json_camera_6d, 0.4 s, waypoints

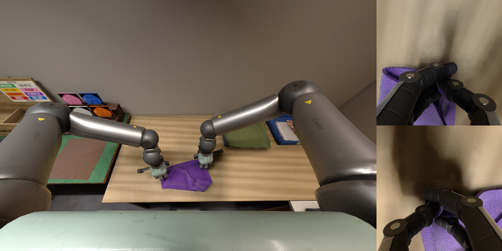R 85 217 731, 1 61 79, 24 77 -59, 1, tips 0 -8 145, 23 -10 140, 0 11 147, -23 -1 144. L -145 263 695, 0 61 79, -23 -77 59, 1, tips 0 7 144, 23 13 140, 0 -11 147, -23 -1 145. Base. Head 0 52. Camera 1491, 0 -61 -79
{"right": {"position": [0.085, 0.217, 0.731], "rotation": [0.971, -0.194, 0.142, 0.240, 0.768, -0.594], "gripper": 0.001, "thumb": [0.000, -0.008, 0.145], "index": [0.023, -0.010, 0.140], "middle": [0.000, 0.011, 0.147], "ring": [-0.023, -0.001, 0.144]}, "left": {"position": [-0.145, 0.263, 0.695], "rotation": [-0.974, 0.181, -0.139, -0.228, -0.772, 0.593], "gripper": 0.001, "thumb": [0.000, 0.007, 0.144], "index": [0.023, 0.013, 0.140], "middle": [0.000, -0.011, 0.147], "ring": [-0.023, -0.001, 0.145]}, "base": [0.000, 0.000, 0.000], "head": [0.001, 0.908]}

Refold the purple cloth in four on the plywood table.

{"right": {"position": [0.086, 0.207, 0.722], "rotation": [0.971, -0.194, 0.140, 0.239, 0.768, -0.594], "gripper": 0.000, "thumb": [0.000, 0.018, 0.129], "index": [0.023, -0.010, 0.140], "middle": [0.000, -0.009, 0.139], "ring": [-0.023, -0.010, 0.139]}, "left": {"position": [-0.147, 0.254, 0.685], "rotation": [-0.973, 0.180, -0.142, -0.229, -0.772, 0.593], "gripper": 0.000, "thumb": [0.000, -0.016, 0.130], "index": [0.023, 0.014, 0.140], "middle": [0.000, 0.007, 0.140], "ring": [-0.023, 0.011, 0.139]}, "base": [0.000, 0.000, 0.000], "head": [0.001, 0.908]}
